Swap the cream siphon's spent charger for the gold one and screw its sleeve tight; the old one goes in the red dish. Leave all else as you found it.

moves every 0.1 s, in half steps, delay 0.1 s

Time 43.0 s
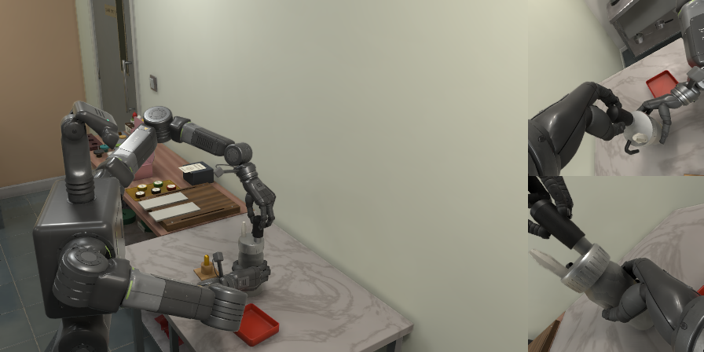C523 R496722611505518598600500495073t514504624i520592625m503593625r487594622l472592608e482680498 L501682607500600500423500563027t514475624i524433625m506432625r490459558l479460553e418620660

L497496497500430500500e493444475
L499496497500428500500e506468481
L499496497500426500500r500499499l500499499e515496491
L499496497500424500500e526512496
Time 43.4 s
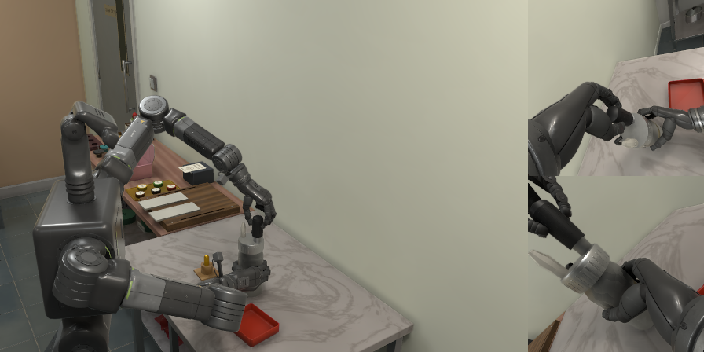C523 R496722611505518598600500495073t514504624i520592625m503593625r487594622l472592608e482680498 L501682607500600500402500520027t514475624i524433625m506432625r490459557l478459552e416610656

L499496497500410500500e547524491
L499496497500394500500e568522478
L500496496501384498500
L500496496501382498500
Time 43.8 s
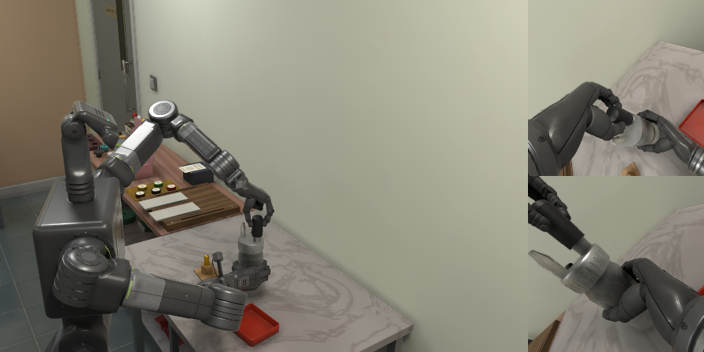C523 R496722611505518598600500495073t514504624i520592625m503593625r487594622l472593608e482680498 L501681607500600500410500456027t514475624i524433625m506432625r490458556l478458551e424614654

L498496495500382500500
L497496497499380502500e577484419
L497496497501380503500e568484416
L496494498502380501500
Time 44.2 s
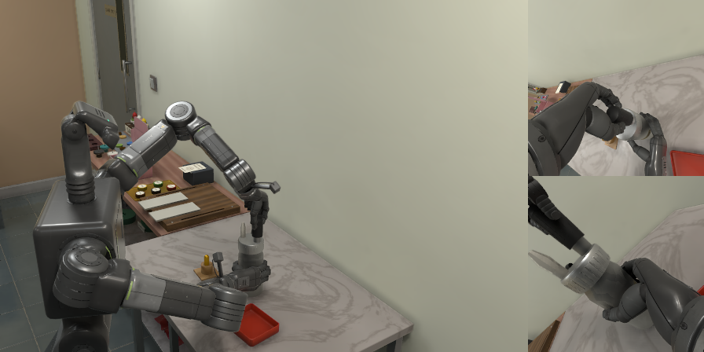C523 R496722611505517598600500495073t513504624i521592626m503593625r487594622l472593608e482680498 L501681607500600499471499404027t514475624i524433625m506432625r490458556l478458551e440610640

L497494497500380500500e552510437
L497492497500384500500
L497494497500400500500e534508456
Rt506546491 L497496497500420500500e522500464
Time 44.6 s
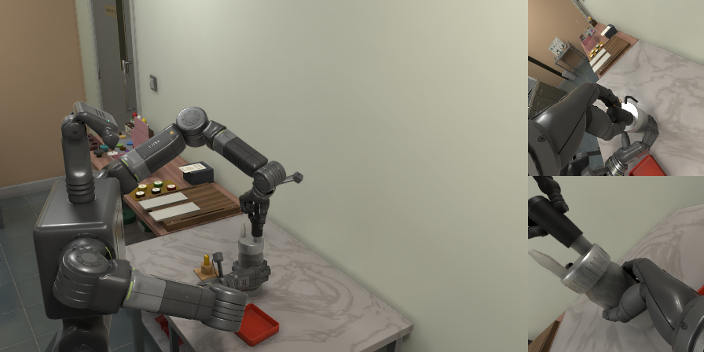C523 R496722611505517598600500495073t514504624i521592625m503593625r487594622l472593608e482681498 L501680607500600500550500413027t514475624i524433625m506432625r490458556l478458551e451611627

L497494497500432500500e514494467
L497496497500442500500e510480454
L497496497500466500500e505476461
hold
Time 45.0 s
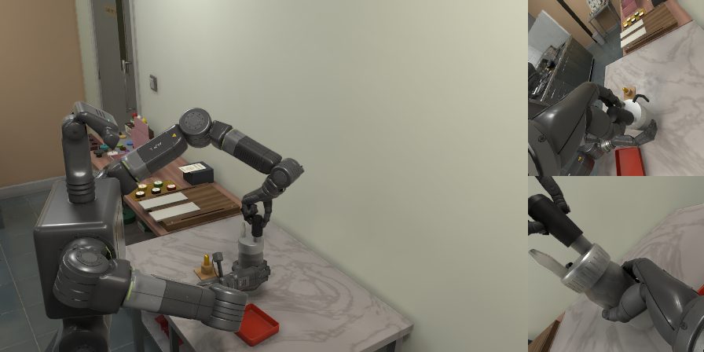C523 R496722611505517598600500495073t514504624i521592625m503593625r487594622l472592608e482681499 L501680607500600500583500444027t514475624i523433625m506432625r490458556l478458551e454609619

Lt501482495r500499499
L498498499500500500500
hold
hold
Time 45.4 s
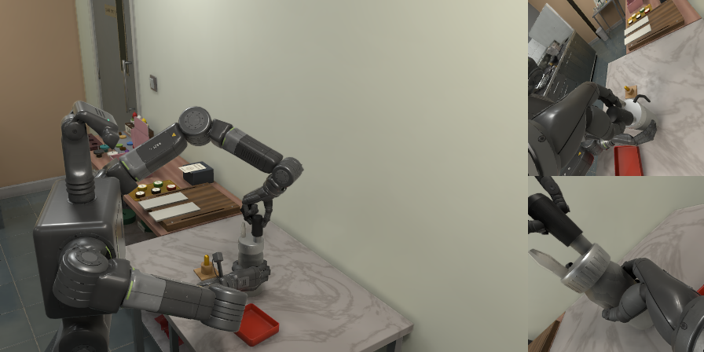C523 R496722611505517598600500495073t514504624i521592625m503593625r487594622l472592608e482680499 L501680607500600500584500446027t514475624i523433625m506432625r490457556l478458551e454607617

L497488497500516500500
L497474497500538500500
L497460497501566498500
L495452496501588498500e462454508
